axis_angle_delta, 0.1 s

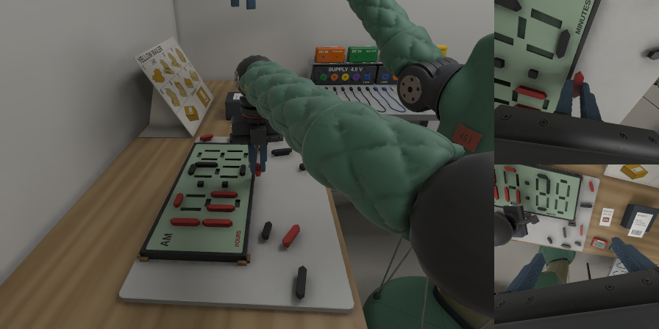R 555 -419 408, 0 0 -100, 0 -100 0, 110. L 603 -200 74, 0 0 -100, -96 28 0, 13. Camera 832 403 450, -28 -82 -50, -94 33 -3

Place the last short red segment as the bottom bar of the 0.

right position: 0.0 0.0 0.0; rotation: 0.42 0.90 -0.10 0.1
left position: 3.8 3.4 -0.1; rotation: 0.01 0.02 -1.00 3.5; gripper: 0.0
